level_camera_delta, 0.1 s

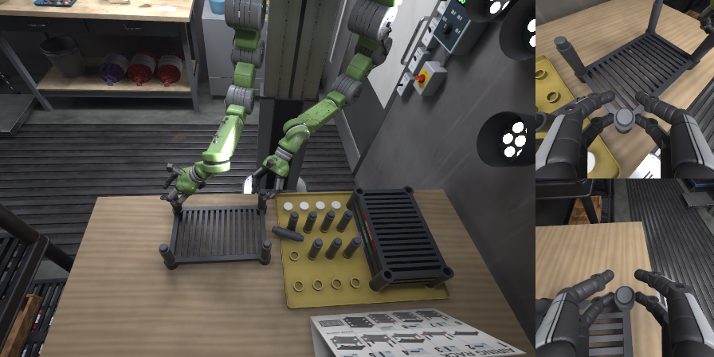R -291 809 543, -70 71 -2, -4 0 100, 28, tips 18 -22 147, 18 21 146, -18 21 146, -18 -21 146. L 31 811 559, -43 71 -56, -79 0 61, 27, tips 18 22 147, 18 -21 147, -18 -21 146, -18 21 146. Base. Camera 947, 5 79 61, 100 -7 0

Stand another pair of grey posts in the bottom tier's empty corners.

R500500500500500500501t500499500i500501500m500487495r500513495 L500500500500500500501t500501500i500499500m500513495r500487495 B500500500
